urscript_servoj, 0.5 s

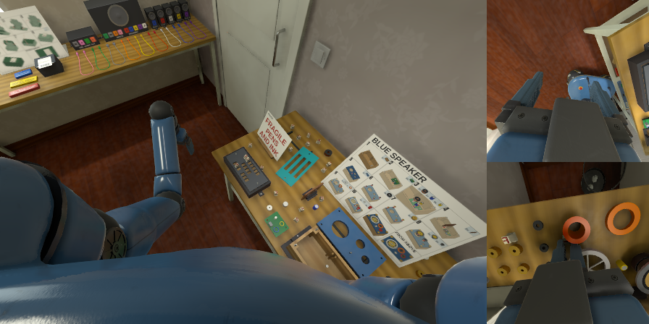R joints 86 -10 111 -8 -94 47, 68 -540 785, -14 -14 -98, -71 71 0, 13. L joints 19 21 94 0 -114 -19, 521 368 886, 0 0 -100, 0 -100 0, 94. Torso joints 676. Base. Camera 97 12 1586, 50 9 -86, 17 -98 0
servoj([1.5081, -0.1669, 1.9418, -0.1446, -1.6436, 0.8274]) # right
rq_move(219) # right
servoj([0.3327, 0.3581, 1.6347, -0.0001, -1.9930, -0.3326]) # left
rq_move(0) # left
set_torso([0.676])
set_base([0.000, 0.000, 0.0000])

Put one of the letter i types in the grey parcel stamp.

servoj([1.3751, -0.1665, 2.0826, -0.1598, -1.7927, 0.8835]) # right
rq_move(225) # right
servoj([0.3327, 0.3586, 1.6335, 0.0000, -1.9926, -0.3327]) # left
set_base([0.000, 0.000, -0.0001])
